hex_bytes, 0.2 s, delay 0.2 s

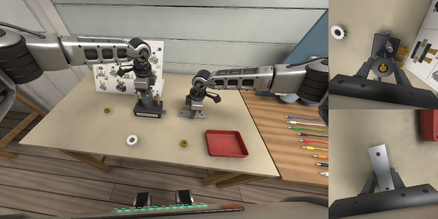R 146 459 358, 0 100 0, -11 0 -99, 39. L -82 361 384, 0 100 0, 12 0 99, 57. Base. Head -3 50. Camera 474, 0 77 64, 100 0 0

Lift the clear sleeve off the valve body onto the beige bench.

7FE7FE80A800800800785800800800800800800926800800800800800
